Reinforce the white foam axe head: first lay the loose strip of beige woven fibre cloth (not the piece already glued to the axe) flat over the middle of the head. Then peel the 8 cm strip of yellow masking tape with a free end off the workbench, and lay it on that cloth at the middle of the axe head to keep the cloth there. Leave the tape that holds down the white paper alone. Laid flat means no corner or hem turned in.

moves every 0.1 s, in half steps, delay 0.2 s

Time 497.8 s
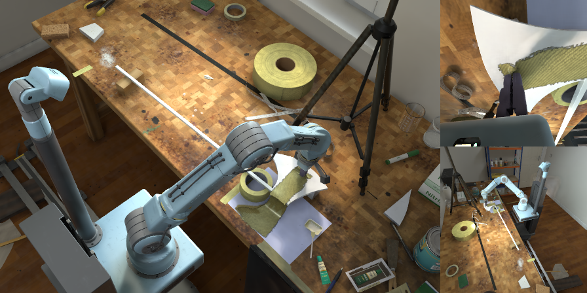C555 R579848466500600500428500430001e525750426

hold
hold
hold
R500502500
R500504500500500500513
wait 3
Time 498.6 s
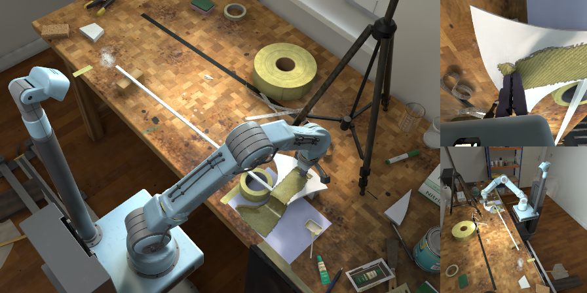C555 R579848466500600500428500430005e525750426

R499504498500500500514
hold
hold
hold
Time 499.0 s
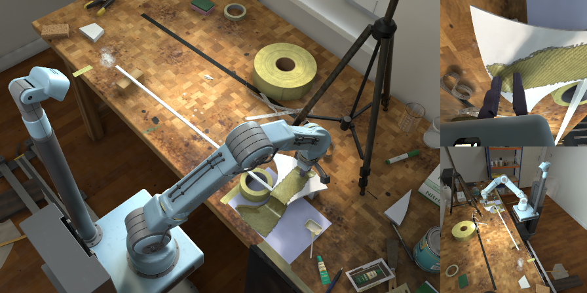C555 R578848466500600500429500430027e525750426

R500500500
R500478500
R500450500
R500422500
R500410500
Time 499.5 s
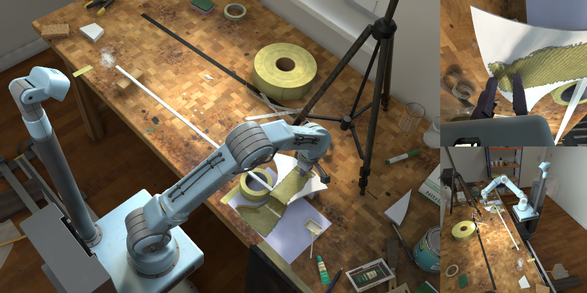C555 R579846466500600500428500430029e524749426

R500440500
hold
R501502502
hold
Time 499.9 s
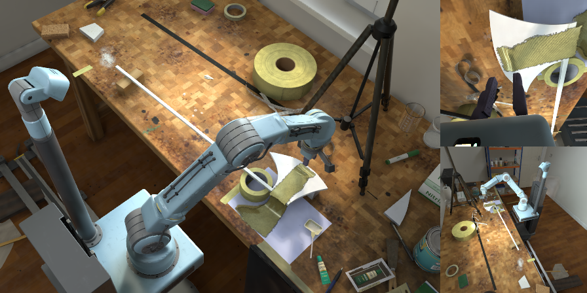C555 R578831466500600500428500430029e519744423

hold
B500506500
B500517500
B500530500
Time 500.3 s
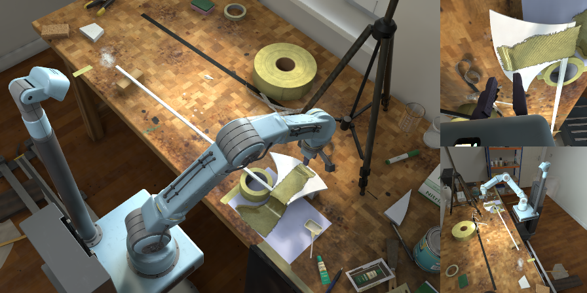C555 R578830466500600500428500430029e519744423

B500540500
B499549500
B499555500
B500560500
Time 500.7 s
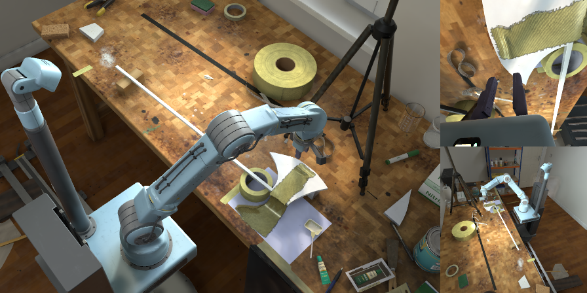C555 R571830475500600500428500430029e511744432

B500561500
B500560500
B500558500
B499553501
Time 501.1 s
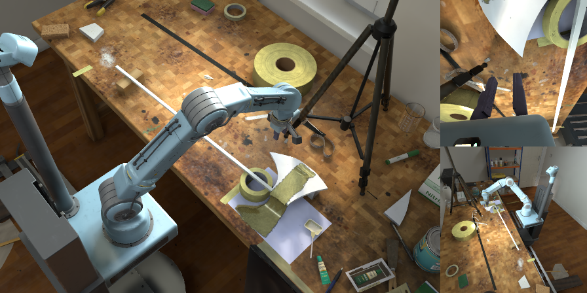C555 R553830494500600500429500430029e494744451

B499545501
B500534500
B500522500
B500510500
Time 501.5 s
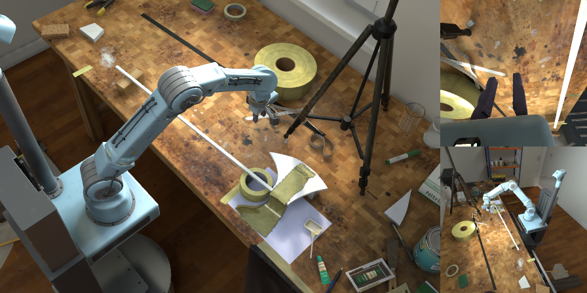C555 R537830511500600500429500430029e478744468

hold
hold
hold
hold
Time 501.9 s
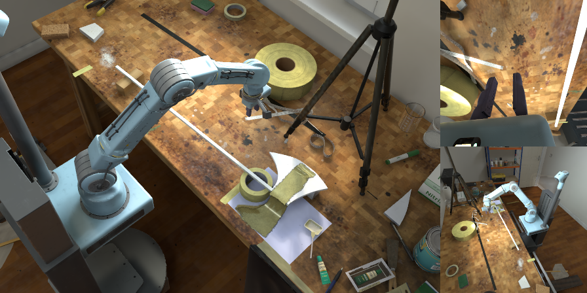C555 R533830516500600500429500430029e474744473

hold
R458500517505500494500
R417500533510502487500
R396496538514502485500
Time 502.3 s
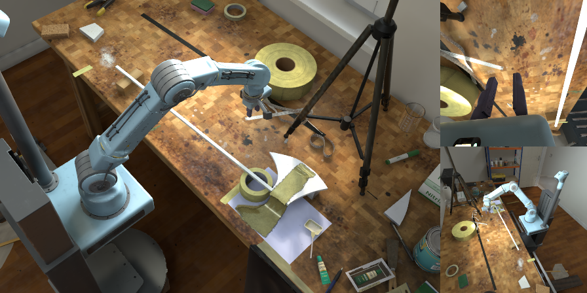C555 R533830516501600500428501430029e474744472

R402500536513500488500
R402500536513500488500
R400498540512502486503
R403498538512502486500
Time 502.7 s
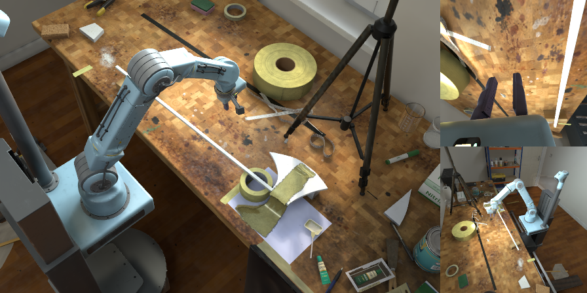C555 R514830523510599509429513431029e460734472

R402500539513500488500
R402498536513500488500
R405498537512502486500
R414500532510502487500
